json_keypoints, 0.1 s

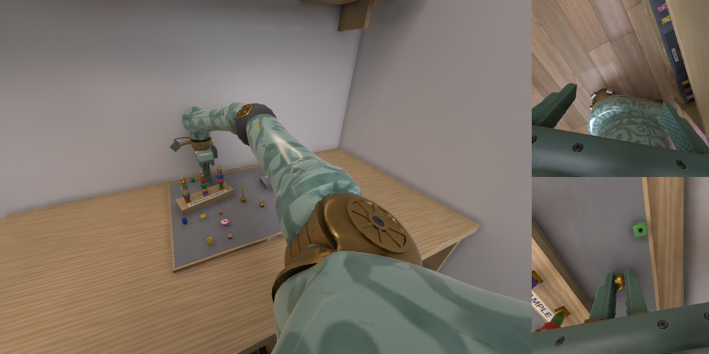R 528 -639 887, 0 0 -100, 66 -75 0, 13. L 385 146 581, 0 0 -100, 0 -100 0, 110. Base. Head -74 32. Camera 141 -87 1285, 24 -82 -53, -96 -28 0
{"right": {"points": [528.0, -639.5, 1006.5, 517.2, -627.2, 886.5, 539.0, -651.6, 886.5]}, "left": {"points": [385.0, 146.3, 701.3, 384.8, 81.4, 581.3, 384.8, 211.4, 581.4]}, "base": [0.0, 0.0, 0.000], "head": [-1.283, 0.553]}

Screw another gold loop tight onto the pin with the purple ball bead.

{"right": {"points": [519.6, -640.5, 1048.8, 512.5, -633.4, 928.8, 526.8, -647.4, 928.8]}, "left": {"points": [384.3, 146.6, 701.8, 384.3, 81.6, 581.8, 384.3, 211.6, 581.8]}, "head": [-1.281, 0.554]}
